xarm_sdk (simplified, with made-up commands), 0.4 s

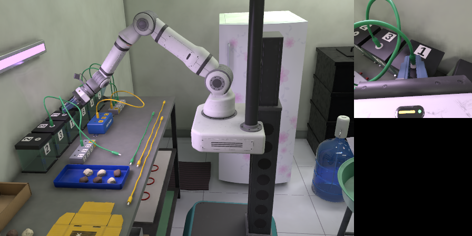R 790 54 958, 69 52 -50, 60 -80 0, 11. Base. Camera 7 1367 1518, 17 -90 -41, -99 -16 -5
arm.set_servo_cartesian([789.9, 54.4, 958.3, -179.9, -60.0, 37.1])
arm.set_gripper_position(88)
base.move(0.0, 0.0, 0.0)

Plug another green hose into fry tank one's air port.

arm.set_servo_cartesian([791.3, 55.5, 930.4, -179.2, -57.6, 36.6])
arm.set_gripper_position(0)
base.move(0.1, 0.0, 0.0)
